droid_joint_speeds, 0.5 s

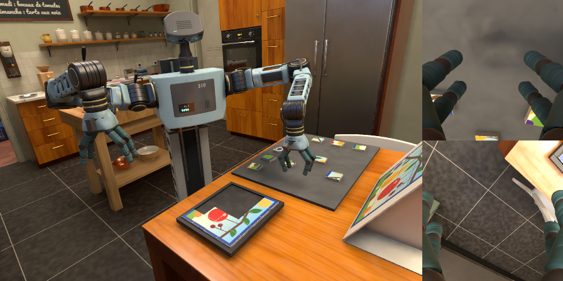R joints 125 69 -109 98 -75 102 144, 451 -362 261, -1 0 -100, 43 91 0, 112, tips 19 -66 131, 19 66 131, -19 66 131, -19 -66 131. L joints 107 53 -120 105 -90 70 -102, 487 253 72, 9 3 -100, -88 -47 -9, 59, tips 19 38 131, 19 -37 131, -19 -37 131, -19 37 131. Torso joints 638. Base. Camera 1146 -302 526, -88 31 -36, 36 93 -9

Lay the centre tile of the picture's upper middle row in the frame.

[0.00, 0.00, 0.00, 0.00, 0.00, 0.00, 0.00, 0.00, 0.000, 0.000, 0.000, 0.000, 0.000, 0.000, 0.000, 0.000, 0.000, 0.000, 0.000, 0.000, 0.10, 0.81, -0.04, 0.06, -0.08, 0.22, -0.62, 0.47, 0.000, 0.000, 0.000, 0.000, 0.000, 0.000, 0.000, 0.000, 0.000, 0.000, 0.000, 0.000, 0.000, 0.000, 0.000, 0.000]
